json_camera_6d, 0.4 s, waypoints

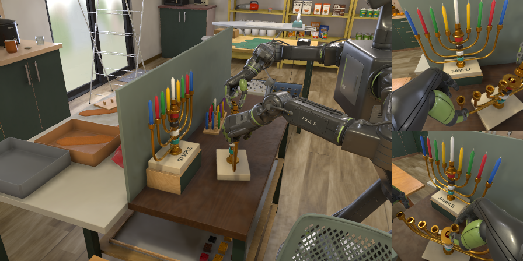R 144 -92 1227, -1 100 -7, -100 0 7, 6, tips 14 32 125, 16 61 126, 7 45 62, -10 43 56, -22 42 51. L 130 18 1082, 7 55 83, 99 6 -12, 27, tips 15 -17 124, 15 -76 125, 6 -43 74, -10 -40 66, -21 -39 60. Base. Camera 1542, 0 -89 -45
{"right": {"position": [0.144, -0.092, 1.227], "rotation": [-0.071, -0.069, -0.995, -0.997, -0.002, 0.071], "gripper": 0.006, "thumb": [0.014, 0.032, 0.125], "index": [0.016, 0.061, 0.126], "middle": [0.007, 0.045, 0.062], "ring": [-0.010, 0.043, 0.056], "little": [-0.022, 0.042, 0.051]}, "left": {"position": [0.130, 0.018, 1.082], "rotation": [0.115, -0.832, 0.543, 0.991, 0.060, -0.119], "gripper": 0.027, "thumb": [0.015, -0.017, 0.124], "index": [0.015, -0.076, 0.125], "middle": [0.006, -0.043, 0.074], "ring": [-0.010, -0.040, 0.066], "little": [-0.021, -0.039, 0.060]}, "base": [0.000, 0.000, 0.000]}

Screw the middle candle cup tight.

{"right": {"position": [0.141, -0.075, 1.219], "rotation": [-0.069, -0.084, -0.994, -0.998, -0.003, 0.070], "gripper": 0.000, "thumb": [0.017, 0.048, 0.120], "index": [0.018, 0.046, 0.120], "middle": [0.007, 0.045, 0.062], "ring": [-0.010, 0.043, 0.055], "little": [-0.022, 0.042, 0.051]}, "left": {"position": [0.130, 0.019, 1.081], "rotation": [0.115, -0.832, 0.543, 0.991, 0.060, -0.119], "gripper": 0.027, "thumb": [0.015, -0.017, 0.124], "index": [0.015, -0.075, 0.126], "middle": [0.006, -0.043, 0.075], "ring": [-0.010, -0.040, 0.067], "little": [-0.021, -0.039, 0.059]}, "base": [0.000, 0.000, 0.000]}
